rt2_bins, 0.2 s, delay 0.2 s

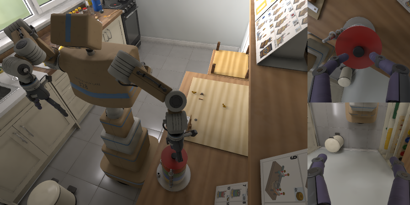R 344 -29 393, 0 0 -100, 0 100 0, 126, tips 0 -74 146, 0 74 147. L 306 529 245, 0 0 -100, 81 58 0, 42, tips 0 30 145, 0 -28 146. Base. Camera 646 602 957, -62 -27 -74, -33 94 -7

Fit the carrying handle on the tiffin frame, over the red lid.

0 128 128 128 128 128 128 0 128 128 128 128 128 128 128 128 129 128 128 128 177 128 130 129 128 124 129 128 128 128
